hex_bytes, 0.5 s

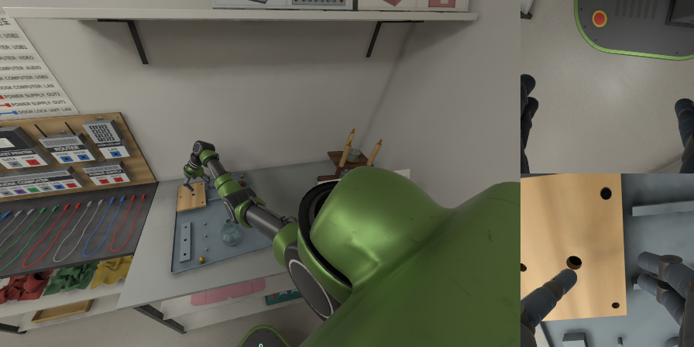R -321 655 644, 0 100 0, 96 0 28, 57, tips 0 -38 145, 12 36 146, -12 37 147. L -182 874 -217, -9 99 8, 72 12 -68, 126, tips 0 75 145, 12 -74 147, -12 -74 147. Base. Head -47 41. Camera 1492, 0 65 76, 100 0 0

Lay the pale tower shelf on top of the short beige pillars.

8008039BD8008008008BD800800800800800800800800800800800800800800800000800800800800800800800800800800800800800800
